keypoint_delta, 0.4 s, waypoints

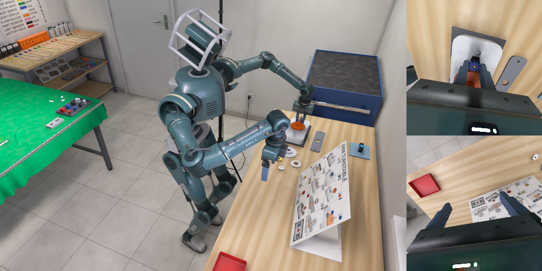R 225 725 729, 0 100 0, 51 0 86, 110. L 556 969 1369, 0 100 1, 88 1 -48, 26. Base. Camera 1037, -2 61 79, 100 3 0

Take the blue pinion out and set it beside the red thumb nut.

L499487500490500506508500496 B500500500
